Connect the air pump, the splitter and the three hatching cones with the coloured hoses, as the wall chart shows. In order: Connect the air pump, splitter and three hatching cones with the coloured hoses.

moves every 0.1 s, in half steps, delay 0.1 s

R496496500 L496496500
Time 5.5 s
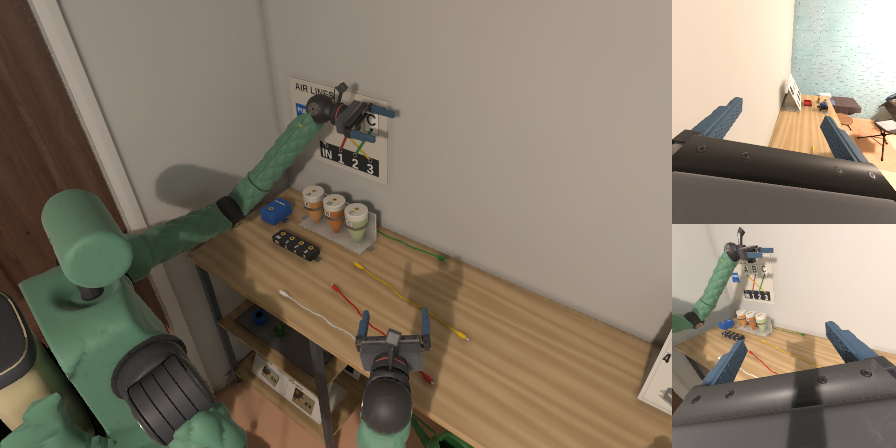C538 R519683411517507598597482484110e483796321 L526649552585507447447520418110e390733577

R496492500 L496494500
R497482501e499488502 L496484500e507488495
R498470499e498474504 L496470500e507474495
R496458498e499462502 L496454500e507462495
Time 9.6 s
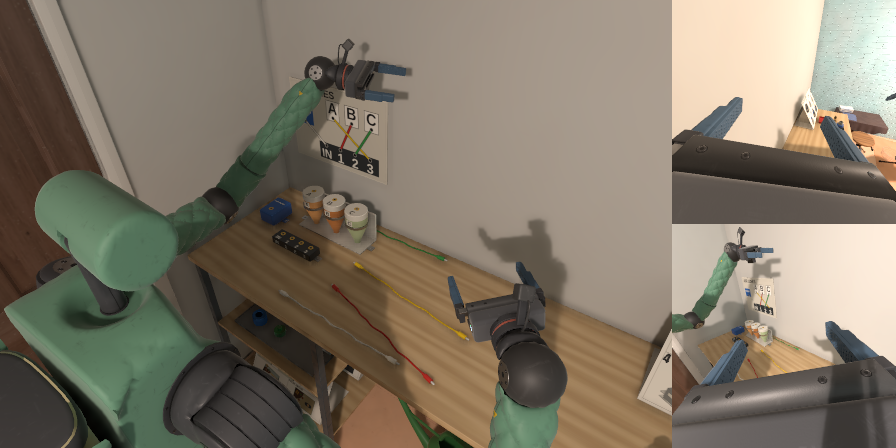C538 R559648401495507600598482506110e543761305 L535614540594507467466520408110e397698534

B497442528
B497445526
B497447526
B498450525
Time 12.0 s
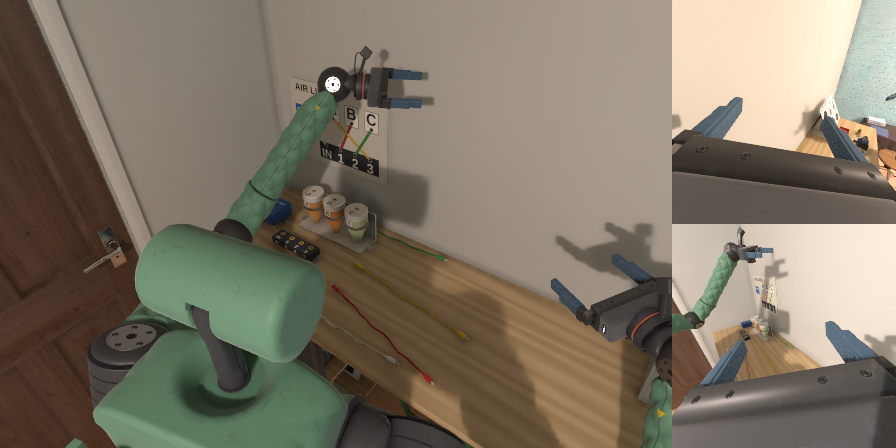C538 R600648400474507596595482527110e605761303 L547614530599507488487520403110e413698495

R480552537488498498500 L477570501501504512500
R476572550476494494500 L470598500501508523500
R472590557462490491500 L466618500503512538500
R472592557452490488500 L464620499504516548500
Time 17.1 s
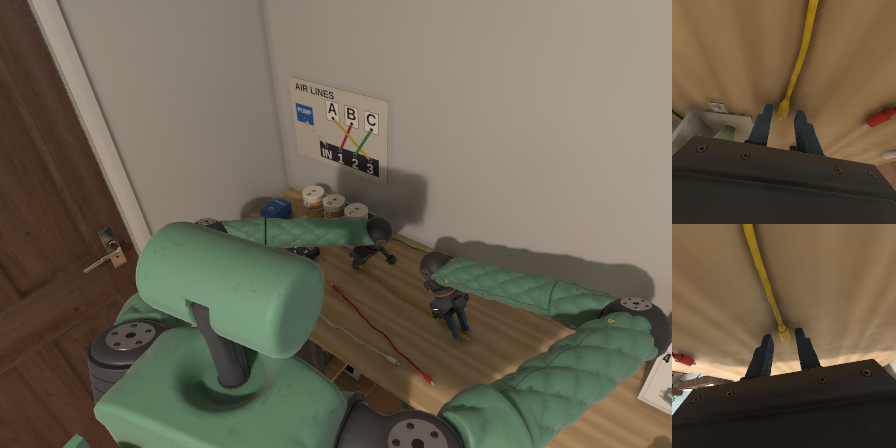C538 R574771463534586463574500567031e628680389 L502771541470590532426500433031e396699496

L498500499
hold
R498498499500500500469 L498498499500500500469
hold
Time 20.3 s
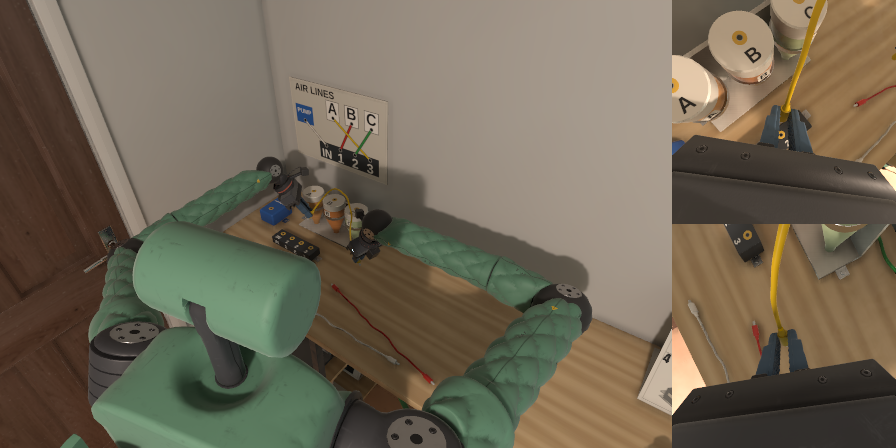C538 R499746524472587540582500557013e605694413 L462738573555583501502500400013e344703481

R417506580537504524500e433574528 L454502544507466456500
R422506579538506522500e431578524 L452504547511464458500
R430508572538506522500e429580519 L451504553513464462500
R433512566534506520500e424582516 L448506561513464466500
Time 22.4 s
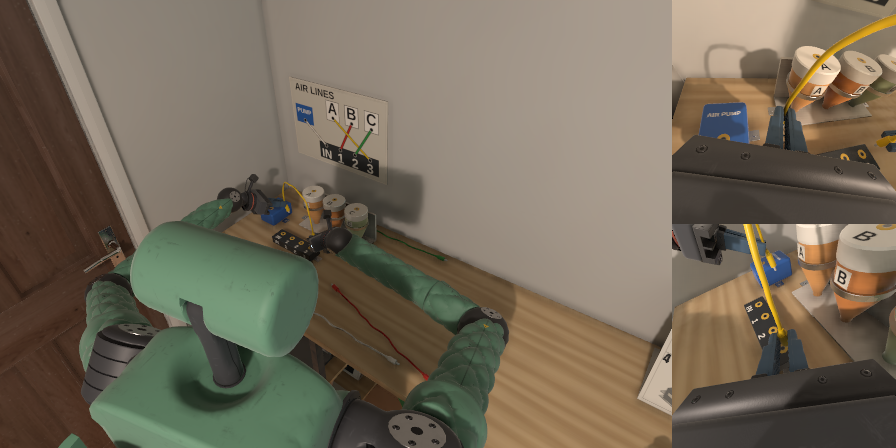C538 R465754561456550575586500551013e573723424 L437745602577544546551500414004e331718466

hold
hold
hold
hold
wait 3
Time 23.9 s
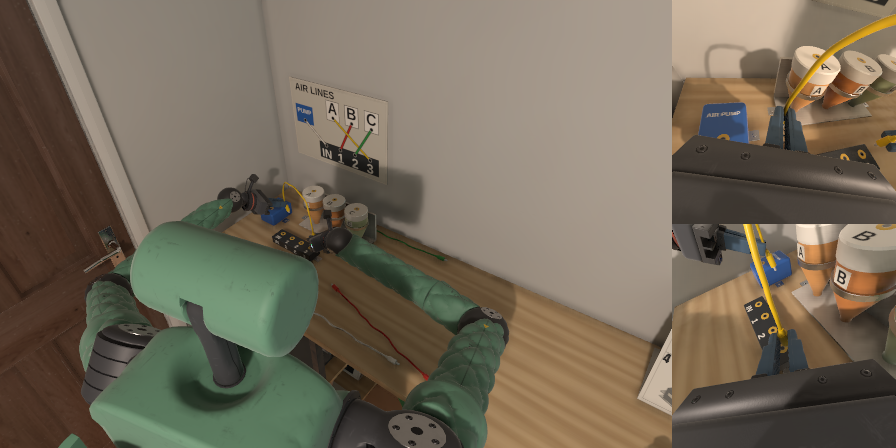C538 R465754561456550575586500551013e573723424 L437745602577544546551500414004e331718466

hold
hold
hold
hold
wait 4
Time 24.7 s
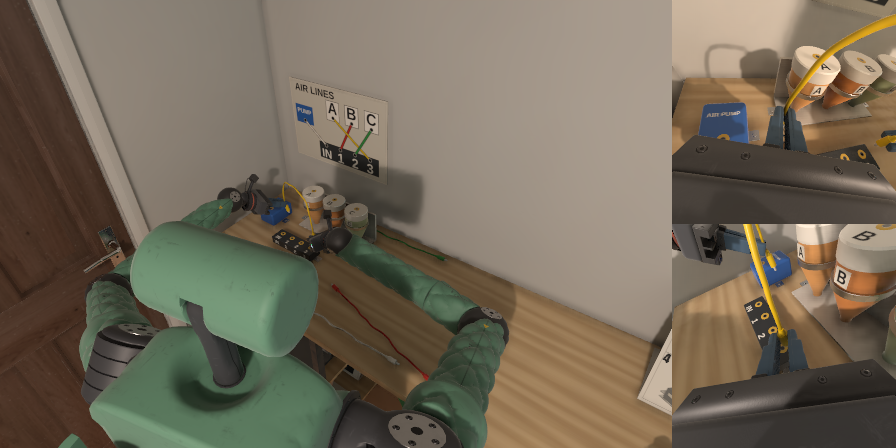C538 R465754561456550575586500551013e573723424 L437745602577544546551500414004e331718466

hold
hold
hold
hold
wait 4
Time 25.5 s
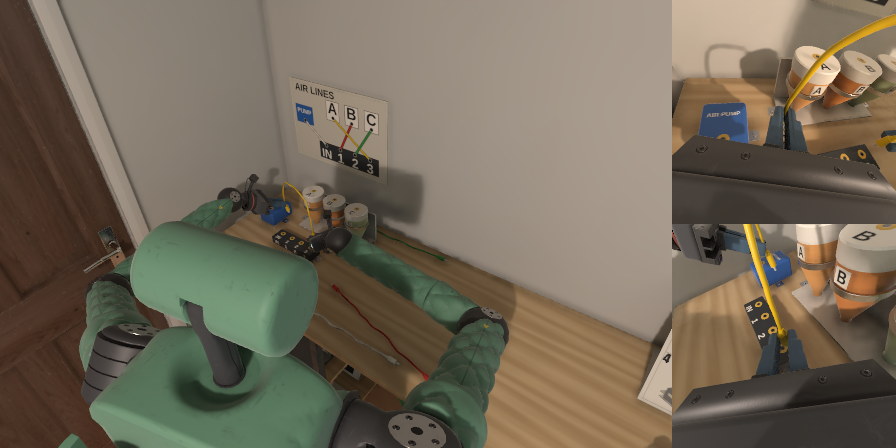C538 R465754561456550575586500551013e573723424 L437745602577544546551500414004e331718466

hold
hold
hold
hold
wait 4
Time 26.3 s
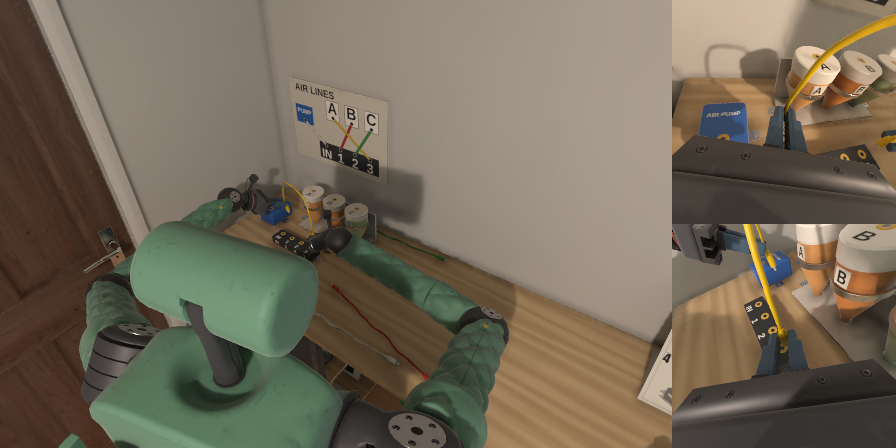C538 R465754561456550575586500551013e573723424 L437745602577544546551500414004e331718466

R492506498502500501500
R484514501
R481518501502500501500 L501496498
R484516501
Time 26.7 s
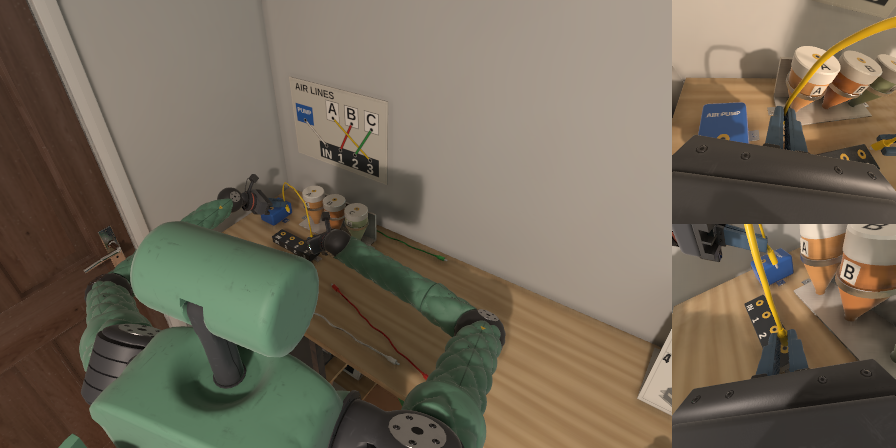C538 R462756561456549575586500551013e571724424 L437745602577544546551500414004e331719466

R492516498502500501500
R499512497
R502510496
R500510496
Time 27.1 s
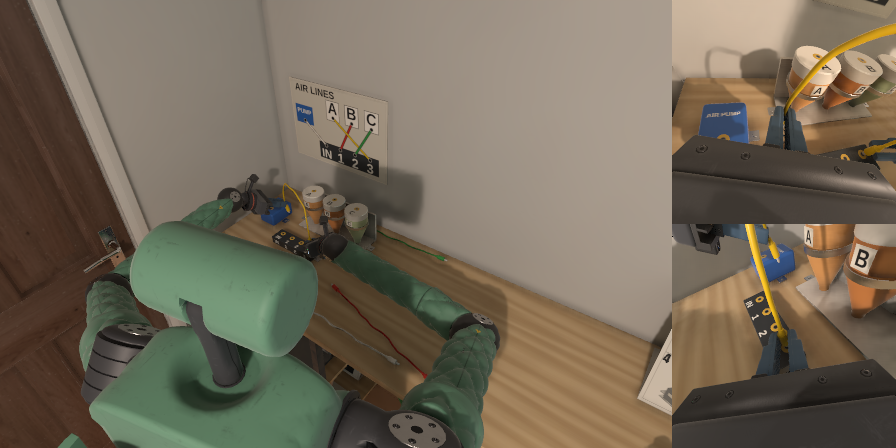C538 R461760562455548575586500551013e569727424 L437745602577544546551500414004e331719466

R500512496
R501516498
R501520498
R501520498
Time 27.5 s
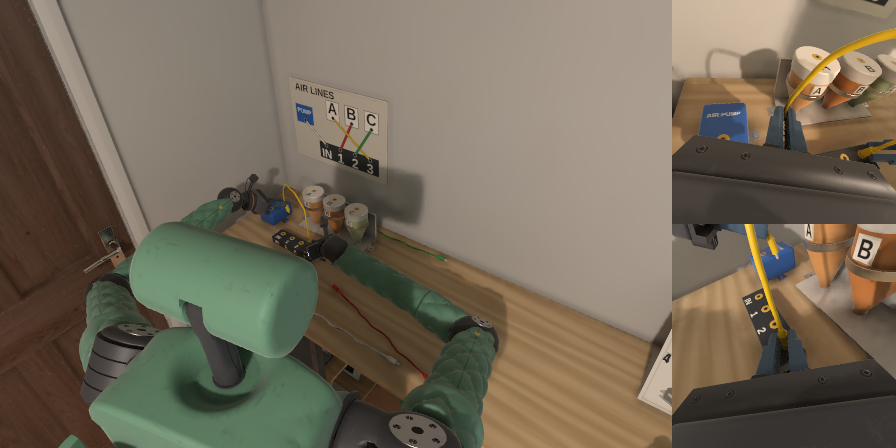C538 R461762561455548576586500551013e568729423 L437745602577544546551500414004e331719466

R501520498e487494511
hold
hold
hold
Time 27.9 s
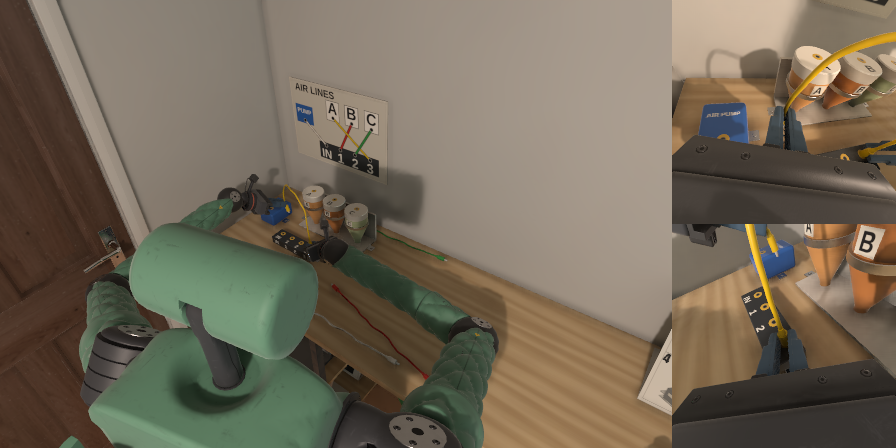C538 R461763561455547576586500551013e568729423 L437745602577544546551500414004e332719466

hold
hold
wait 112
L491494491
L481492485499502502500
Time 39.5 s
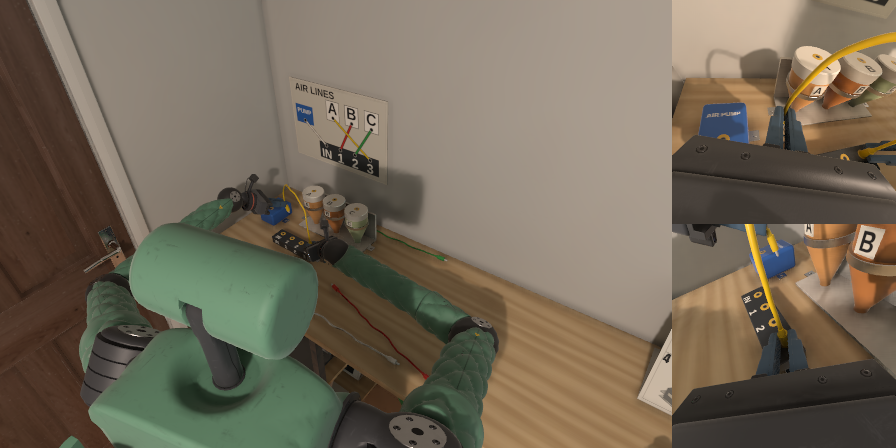C538 R461763561455547576586500551013e568729423 L437745602577544546551500414004e332719466

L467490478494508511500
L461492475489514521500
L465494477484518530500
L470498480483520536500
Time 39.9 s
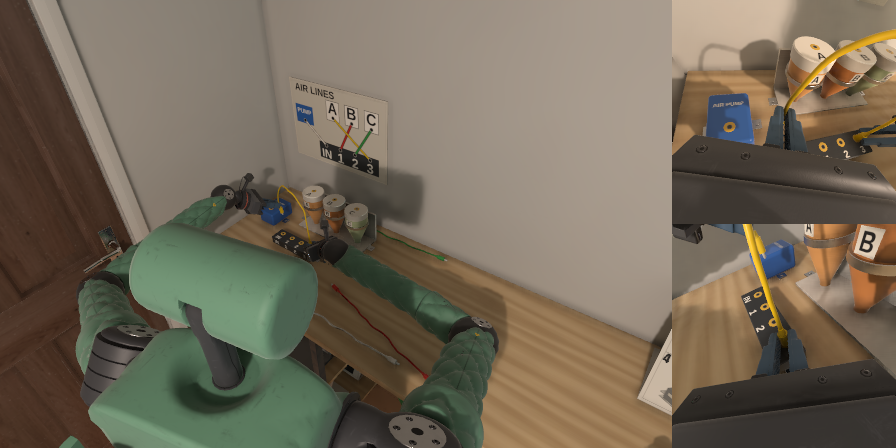C538 R461763561455547576586500551013e568729423 L431744598576551540547500412004e327714465

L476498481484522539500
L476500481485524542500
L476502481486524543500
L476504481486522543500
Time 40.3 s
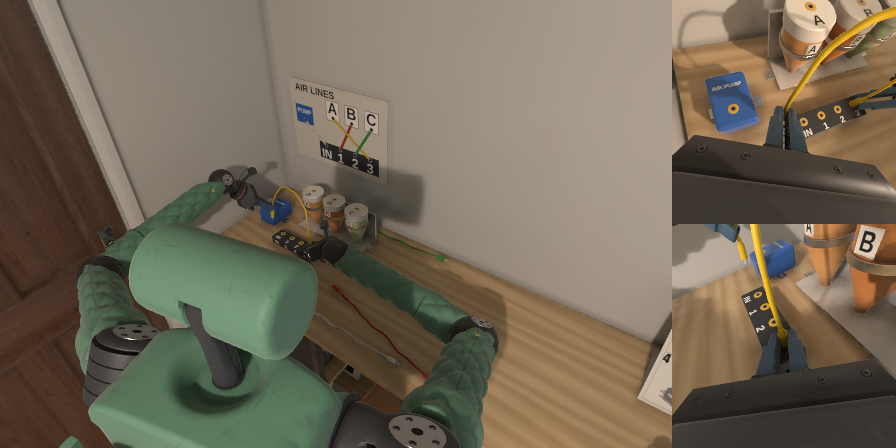C538 R461763561455547576586500551013e568729423 L425745595563574522532500405004e329705471

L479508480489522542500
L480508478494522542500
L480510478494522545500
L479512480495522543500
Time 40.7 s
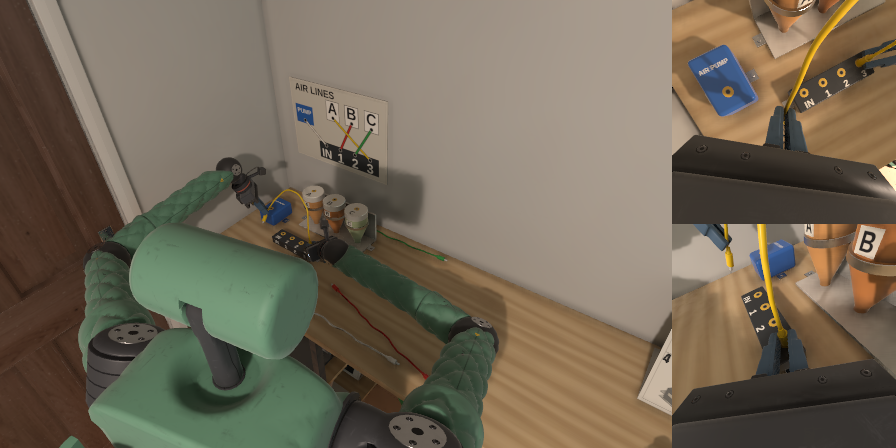C538 R461763561455547576586500551013e568729423 L420747591540591507516500401004e334698477

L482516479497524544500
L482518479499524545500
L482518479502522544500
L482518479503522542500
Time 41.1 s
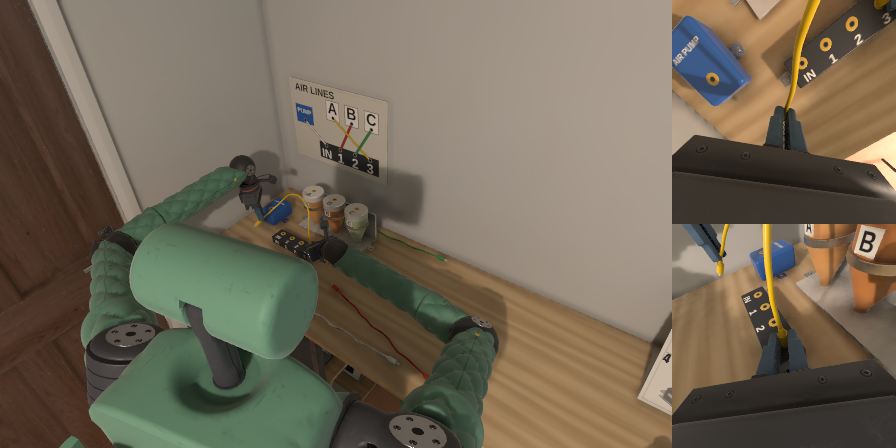C538 R461763561455547576586500551013e568729423 L416751587510600500498500400004e339694481

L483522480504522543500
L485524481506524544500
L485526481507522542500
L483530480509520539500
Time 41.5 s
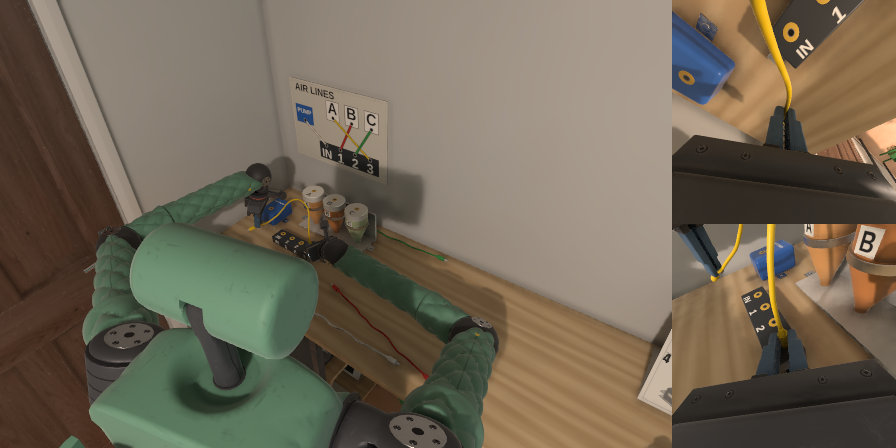C538 R461763561455547576586500551013e568729423 L412756583479598504481500402004e342692483

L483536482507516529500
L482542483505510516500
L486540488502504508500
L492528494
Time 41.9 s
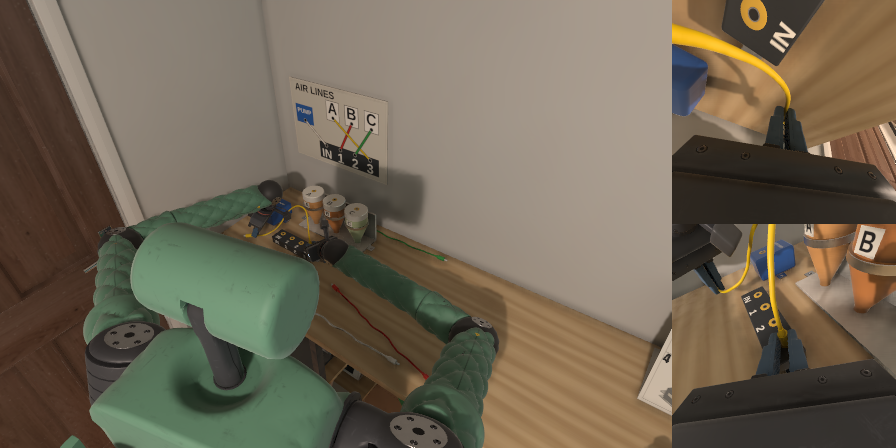C538 R461763561455547576586500551013e568729423 L408765579459590513470500405004e342693483

L498516495
L501506498500500500540
L501498498500500500540
L501496498500500500537
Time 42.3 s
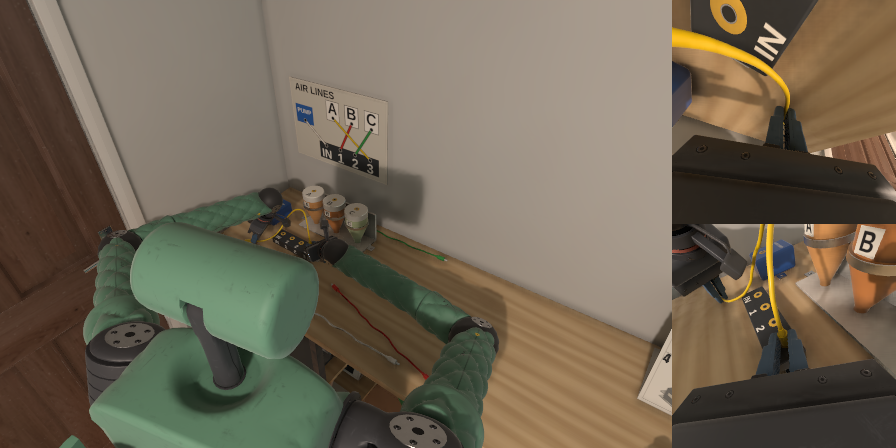C538 R461763561455547576586500551013e568729423 L407770579458590513470500405008e343695483

hold
L498492499
L486468501
L473446504
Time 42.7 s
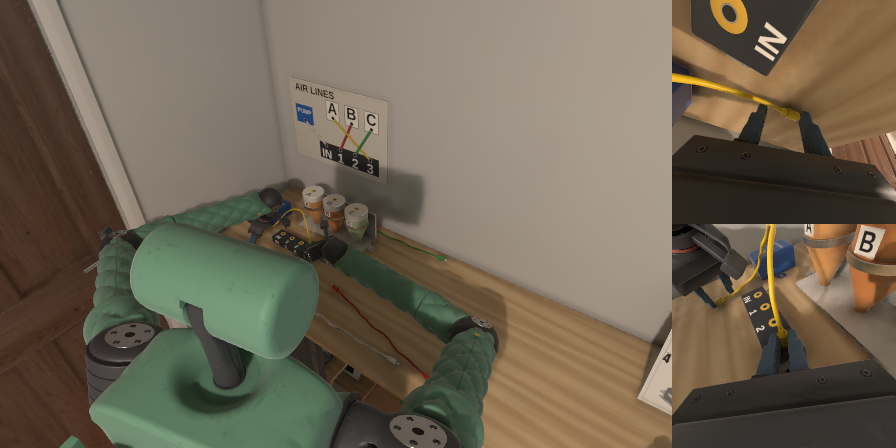C538 R461763561455547576586500551013e568729423 L407769579458590513470500405045e342695483

L474448502
L482466500
L491480500
hold
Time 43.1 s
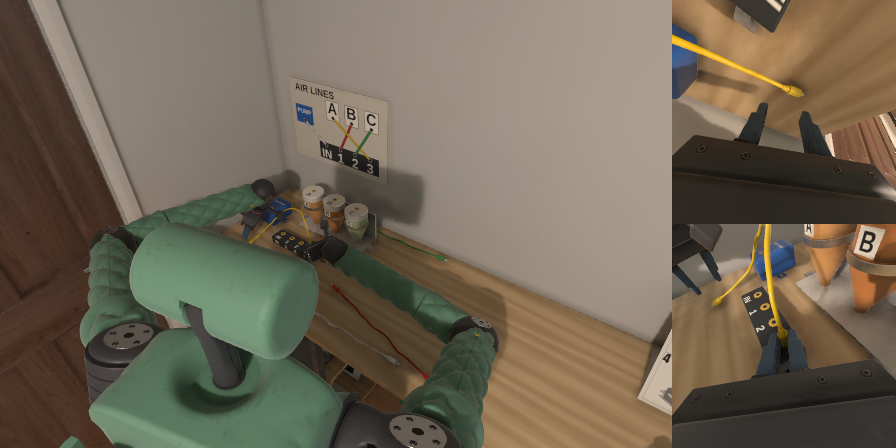C538 R461763561455547576586500551013e568729423 L402760580458590513470500405045e338691481

hold
hold
hold
hold
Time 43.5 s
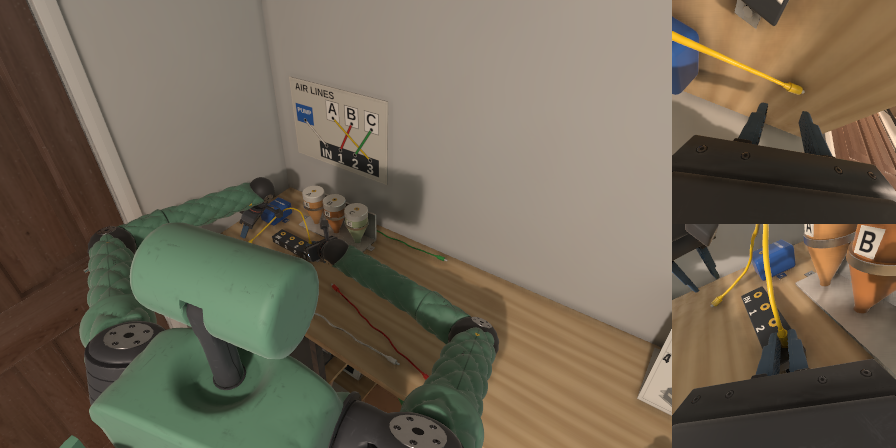C538 R461763561455547576586500551013e568729423 L401760580458590513470500405045e338690481

hold
hold
L499498497
hold
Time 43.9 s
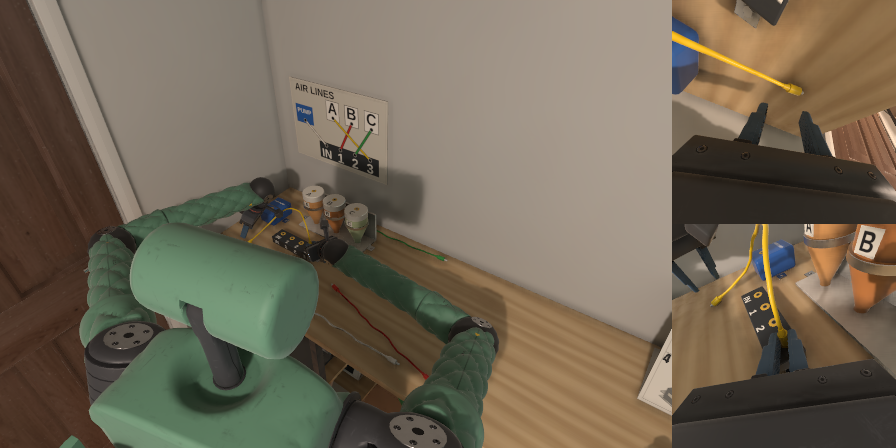C538 R461763561455547576586500551013e568729423 L401760580458590513470500405045e338690481

hold
hold
hold
hold
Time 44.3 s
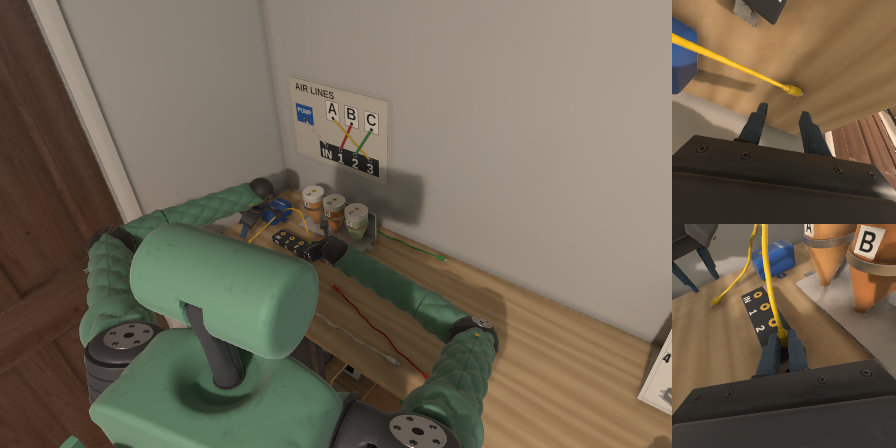C538 R461763561455547576586500551013e568729423 L401760580458590513470500405045e338690481

hold
hold
hold
hold
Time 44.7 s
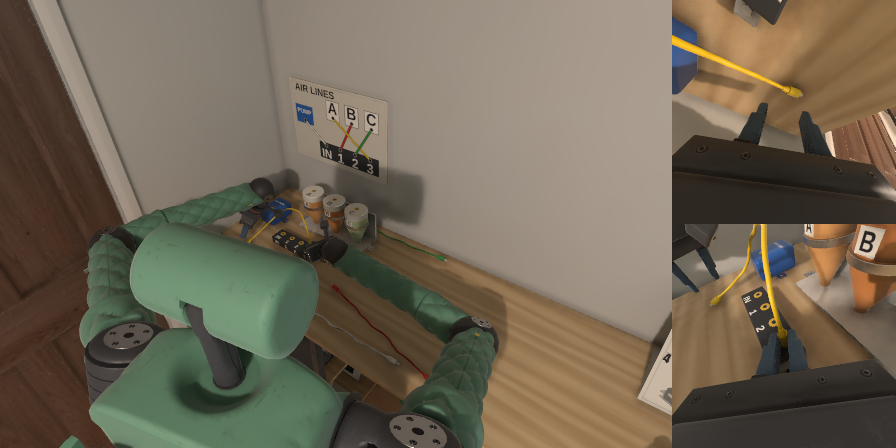C538 R461763561455547576586500551013e568729423 L401760580458590513470500405045e338690481

hold
hold
hold
hold
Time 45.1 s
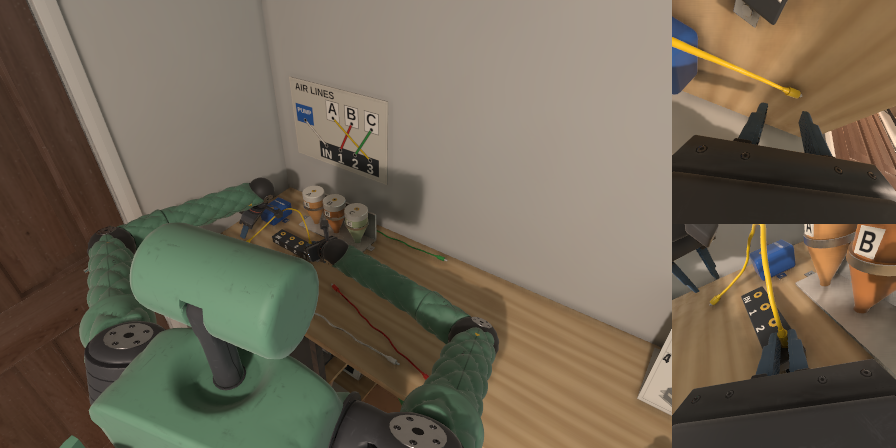C538 R461763561455547576586500551013e568729423 L401760580458590513470500405045e338690481

hold
hold
hold
hold
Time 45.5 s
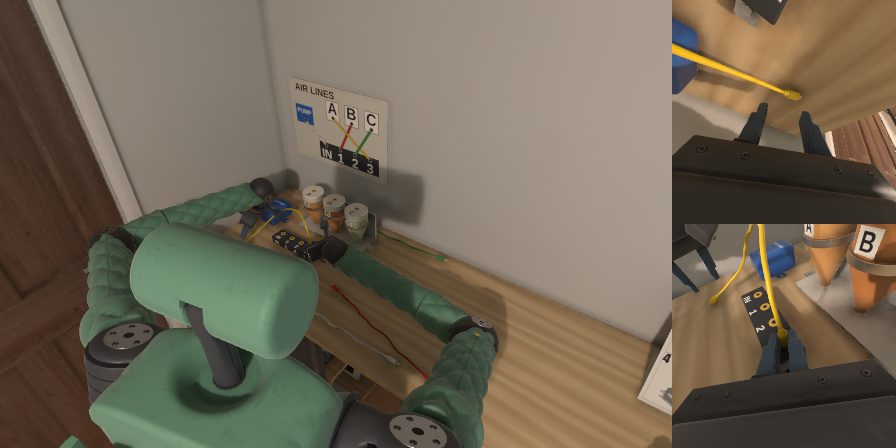C538 R461763561455547576586500551013e568729423 L401760580458590513470500405045e338690481

hold
hold
hold
hold
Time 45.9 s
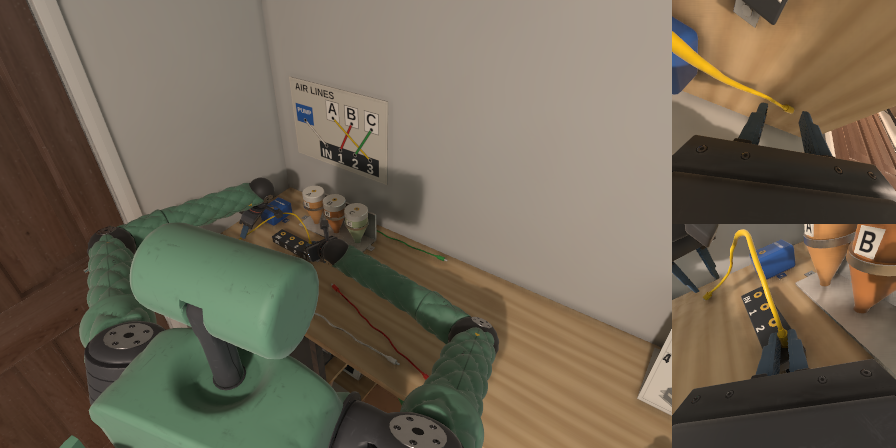C538 R461763561455547576586500551013e568729423 L401760580458590513470500405045e338690481

hold
hold
L496496498499494497500
L489496499499488493500
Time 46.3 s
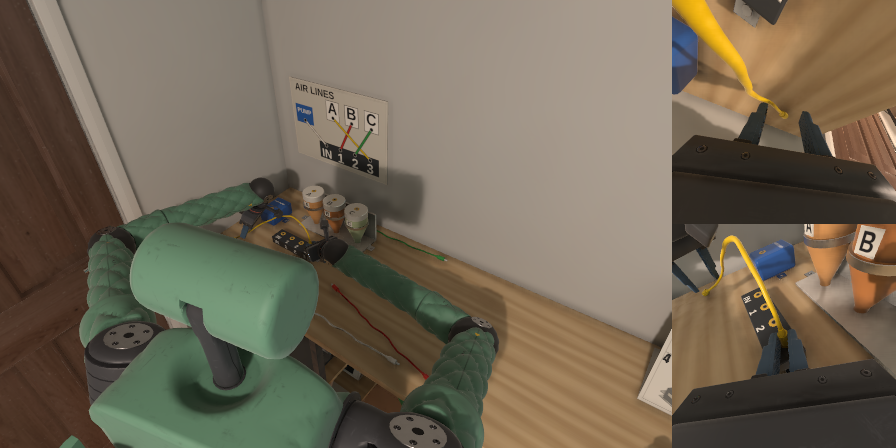C538 R461763561455547576586500551013e568729423 L401760580458590513470500405045e338690481

L476496499499478488500
L465496497498466483500
L458498498497460480500
L458500498498460478500
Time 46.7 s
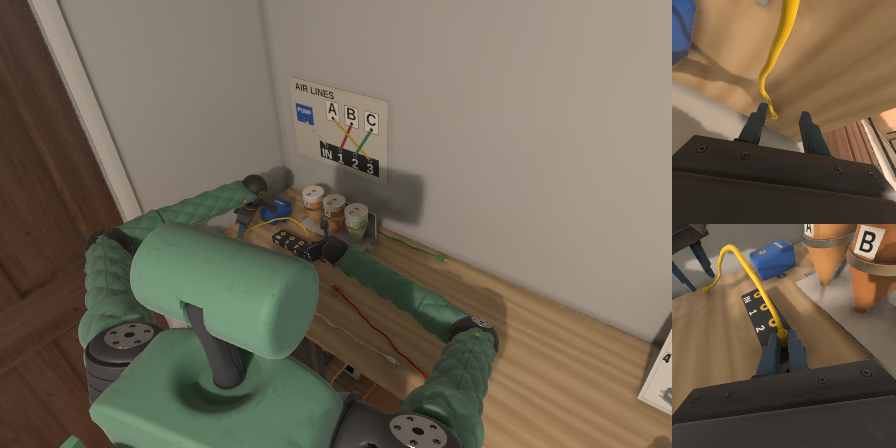C538 R461763561455547576586500551013e568729423 L396760580464593506485500401045e335691480

L464504499501464480500
L470504500502468483500
L476504499502474488500
L483500498500482491500
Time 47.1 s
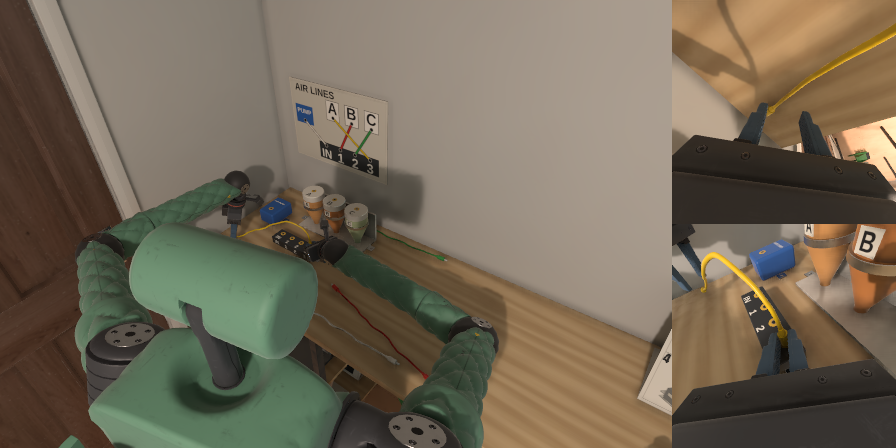C538 R461763561455547576586500551013e568729423 L389761580477597498512501401045e331692476

L492498498500490496500
L498500499
hold
hold
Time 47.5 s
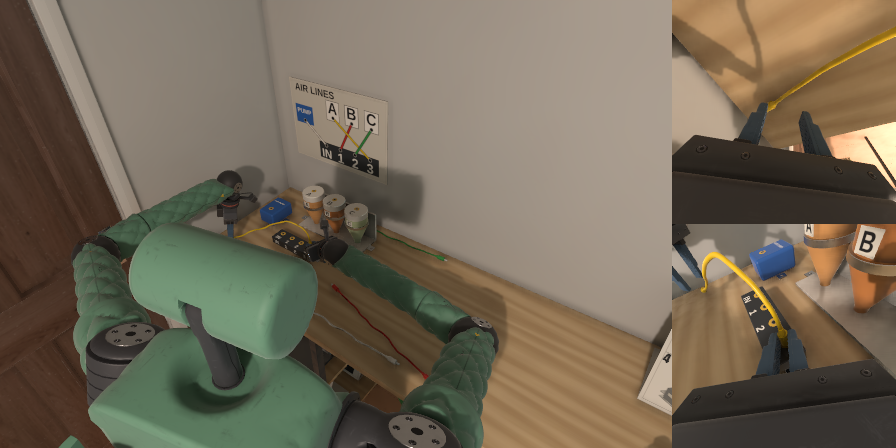C538 R461763561455547576586500551013e568729423 L386762581482598496521500402045e329693475

hold
L493496501500508500500
L486498504501518503500
L486500506501532503500
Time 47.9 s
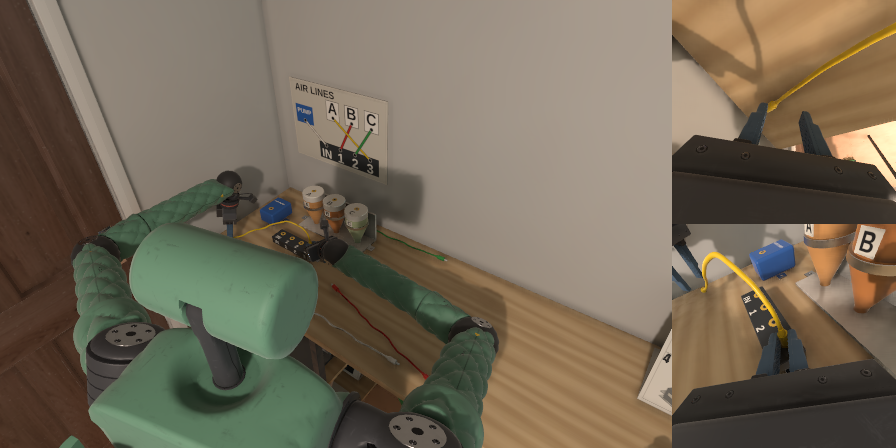C538 R461763561455547576586500551013e568729423 L385762581481598497517500402045e329692475

L487502507500542504500
L485502508500546504500
L487504507502548505500
L490504506502548505500
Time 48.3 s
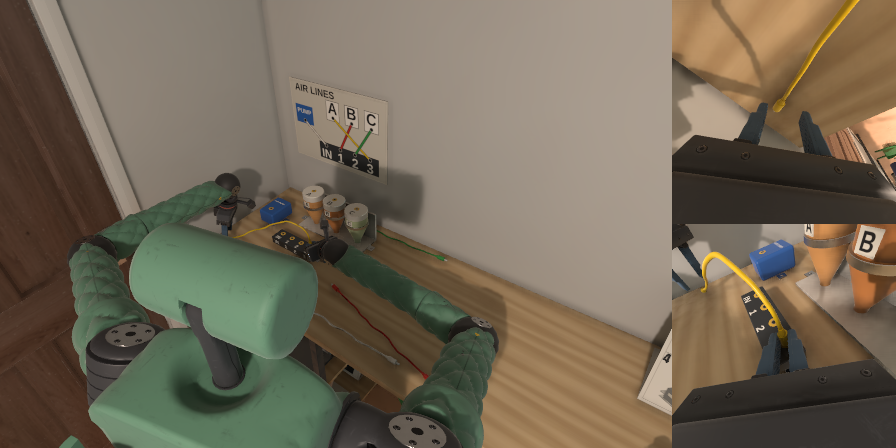C538 R461763561455547576586500551013e568729423 L382763583478598503487500401045e327691474

L493506505502544505500
L493514505503536504500
L494522503501526503500
L496524503502514501500
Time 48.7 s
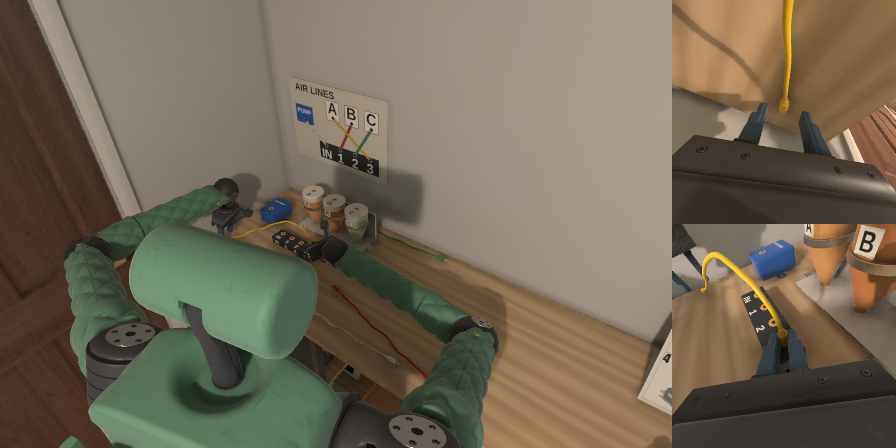C538 R461763561455547576586500551013e568729423 L380767585477597511458500409045e325691473

L497520501
L498512499500500500500
L501504498500500500460
L501498498500500500460
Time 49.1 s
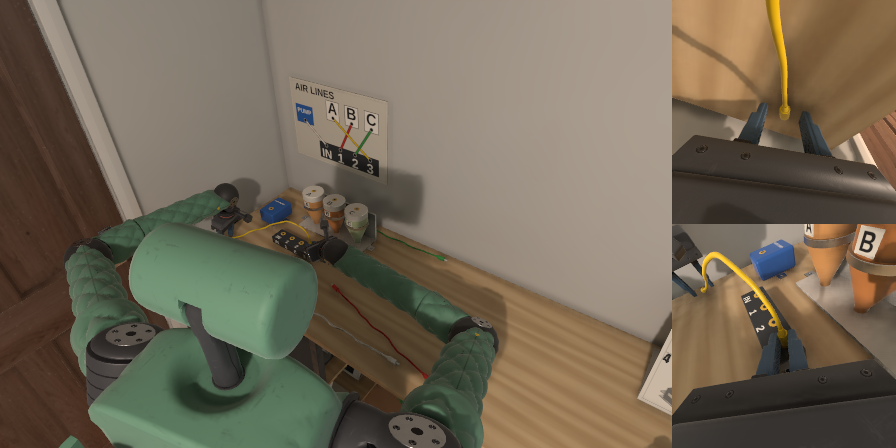C538 R461763561455547576586500551013e568729423 L379771585477597512454500411045e325692473

L501496498500500500460
L501496498500498500460
L502496496500500500478
hold
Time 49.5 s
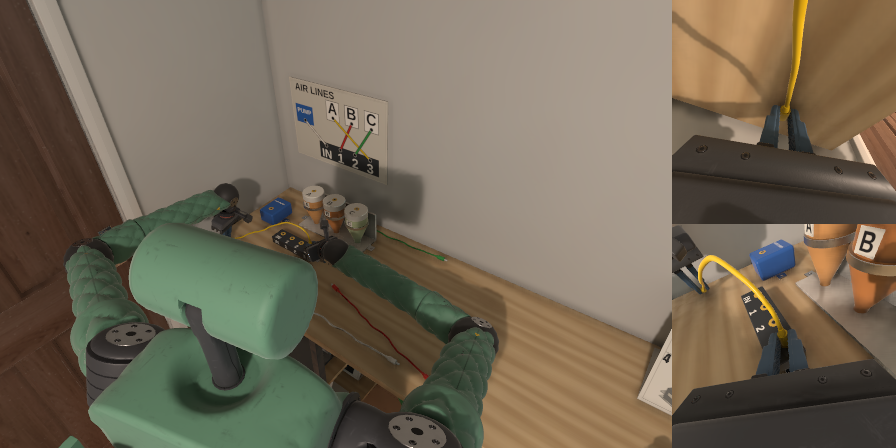C538 R461763561455547576586500551013e568729423 L379771585477597512455500411013e325693473

hold
hold
R501504498
R501500498
hold
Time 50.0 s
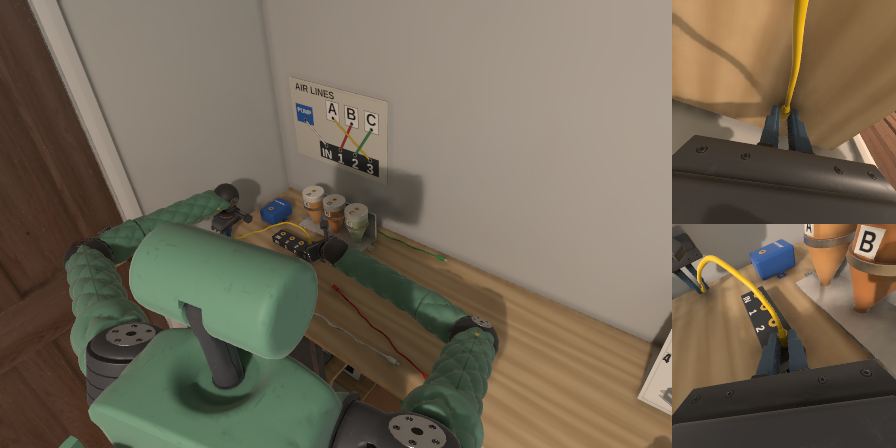C538 R461763561455548575586500551013e568729423 L379771585477597512454500411013e325693473

R502498496498500499511
hold
hold
hold
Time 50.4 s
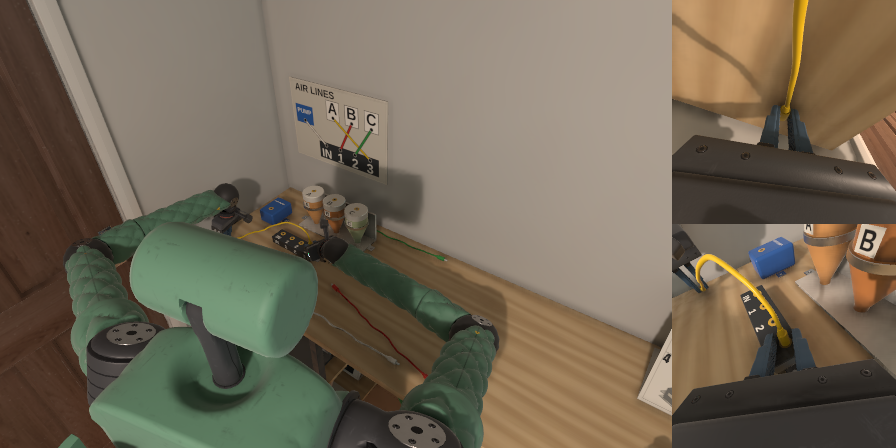C538 R461763561455549575586500551023e568728423 L379771585477597512454500411013e325692472

R499496497500500500507
hold
R501496494 L503494499
R506494485 L513484500
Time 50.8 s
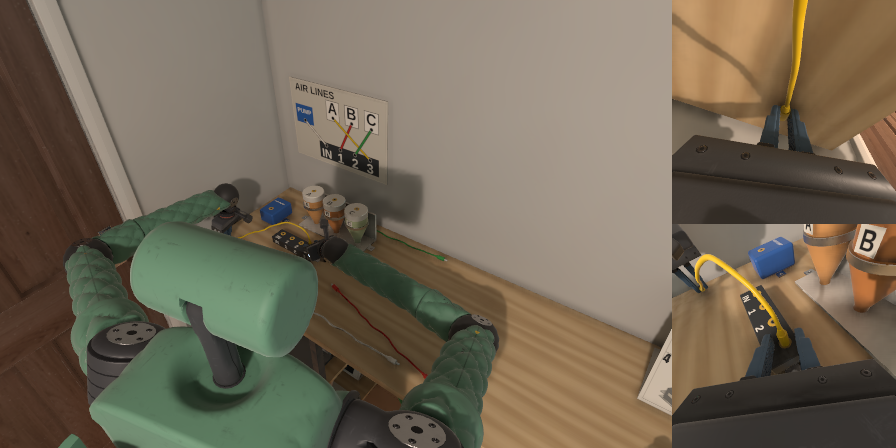C538 R461763562455549575586500551031e568728424 L379771585477597512454500411013e325692472

R513492475 L528468503500498500500
R525486457 L550446508498494495500
R534480441 L572428513494488486500
R536476436e545504467 L580426515489478474500
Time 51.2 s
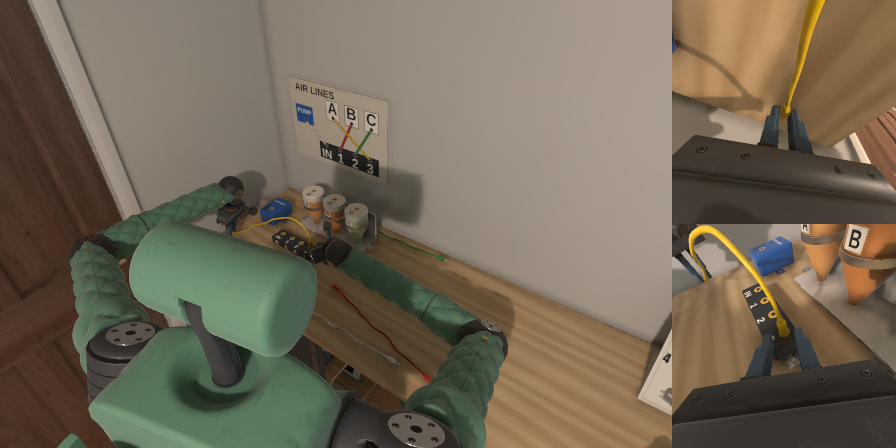C538 R465761555455549575586500551031e573730420 L387763587480597510457501410013e328691475

R534478441e542498472 L580434515486468466500
R530480443e538496475 L577442516488464462500
R529482445496500498500e539492478 L576446515490466459500
R532482444489498492500e543466491 L576446515493466458500
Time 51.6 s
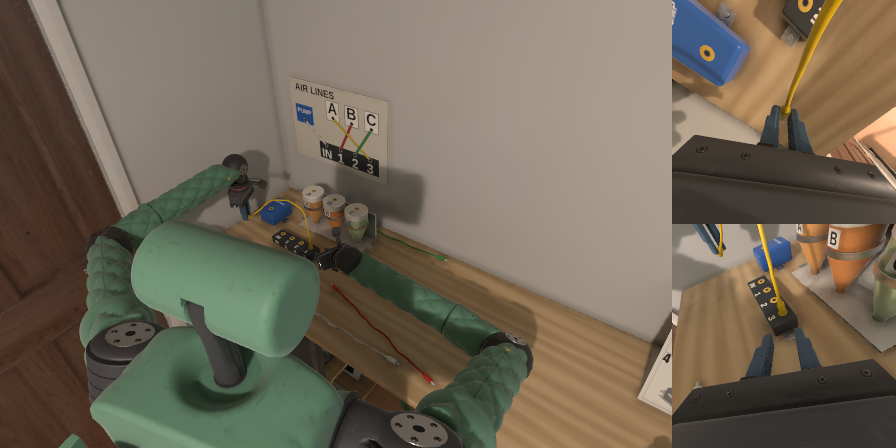C538 R472757543455549575586500551031e584731412 L404750591504600499479500402013e337691480

R534484444481496488500e546442504 L580446515496464457500
R538480445476494485500 L579444517500464457500
R541480447473494483500 L577446516502466458500
R542476450471494482500 L580446515505466457500
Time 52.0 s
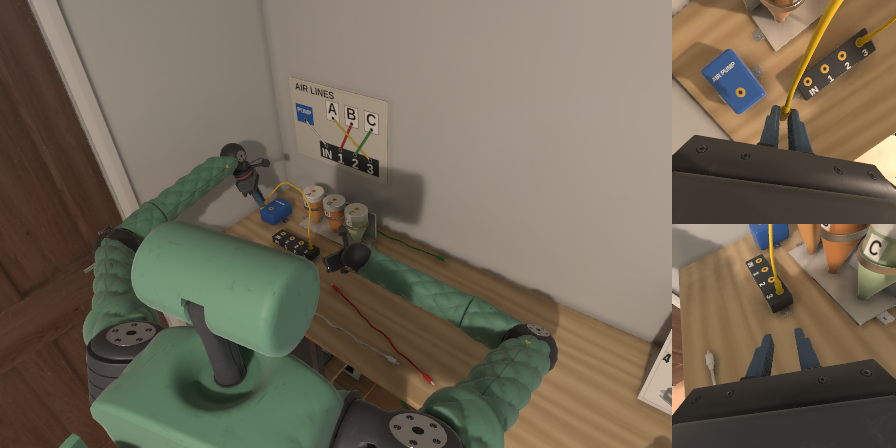C538 R480754531459563566585500553031e595721409 L421739595535594502505500400013e340693482

R543476453469494481500 L582446516507464456500
R548472457470494480500 L580446515512464456500
R549470458472494481500 L582446516514464457500
R547470462478496486500 L582448516516464461500
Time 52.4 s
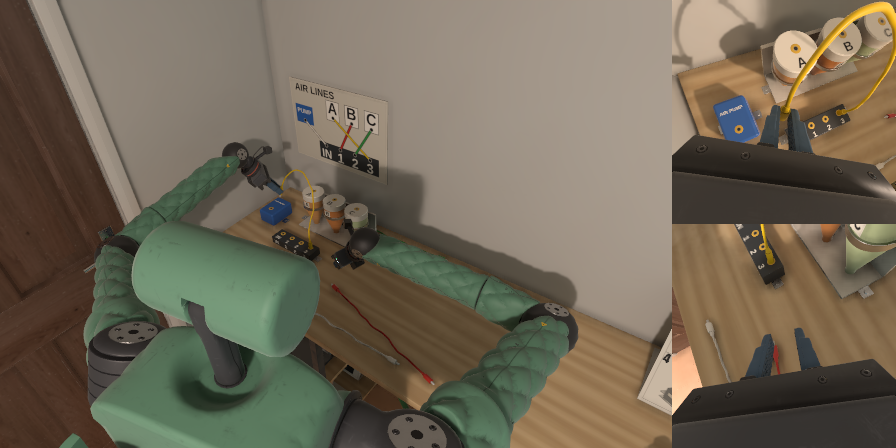C538 R489749522466580550582499557031e603706411 L438728599559578520531500405013e340697480

R544472469483496489500 L587452519517468464500
R529480479e507474504 L592468524514476473500
L591486530508488484500
R503498499498500499500 L574504528
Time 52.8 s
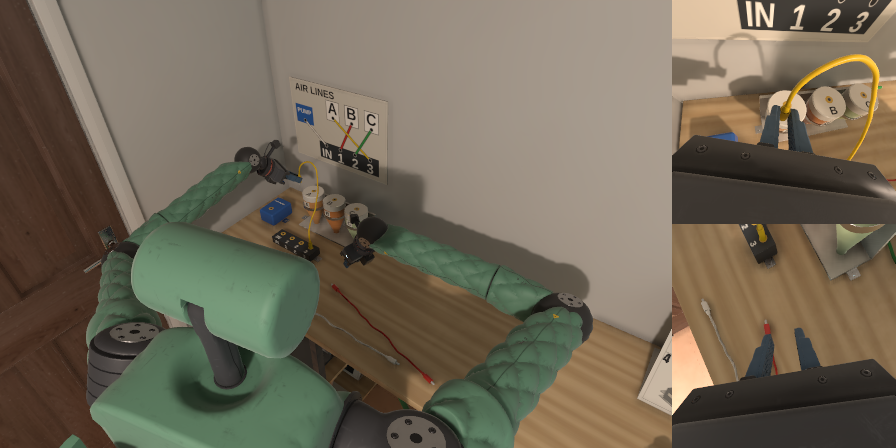C538 R497745517471586541581499558031e607697410 L456721605569561539549500413013e343703480

L549512519503498499500
L525508509
L511500501
L504496497
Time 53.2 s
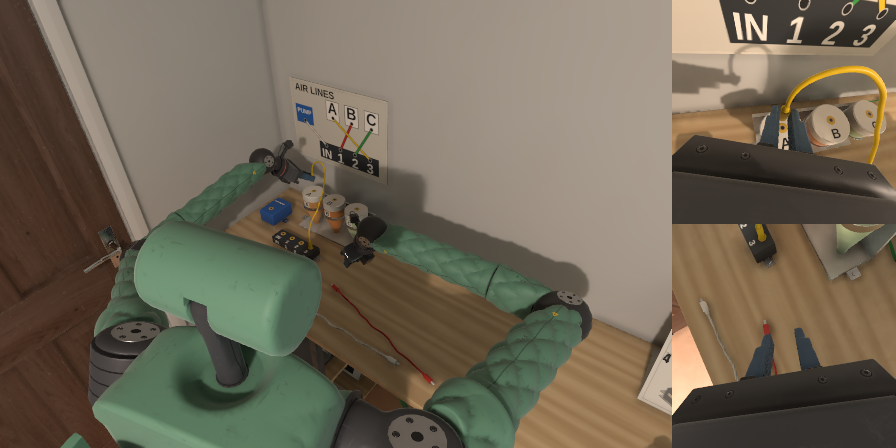C538 R496745517471587541581500559031e607696411 L465723609569559541550500414013e352705484

hold
hold
hold
hold
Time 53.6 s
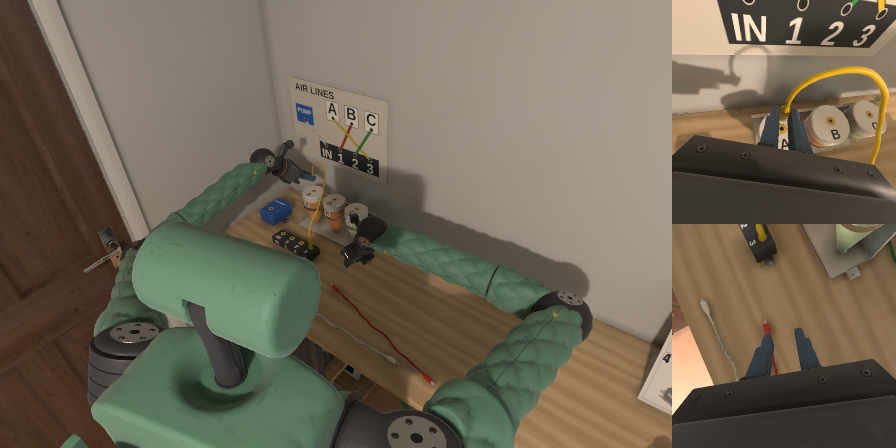C538 R497745517471587541581500558031e607696410 L465723609569559541550500414013e353705484

hold
R500496496
hold
L500494496
L500494496
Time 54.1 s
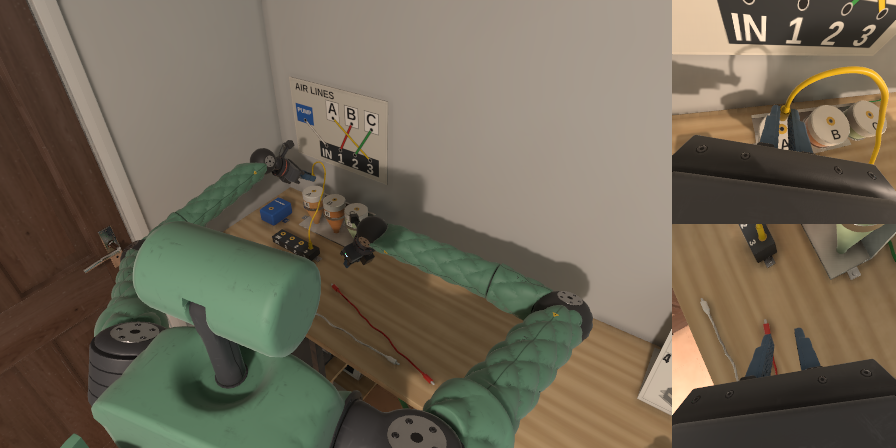C538 R497745517471587541581500558031e607696410 L465723609569559541550500414013e353705484

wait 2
L500504491
L499514486
L499520486
L498518487501500498500
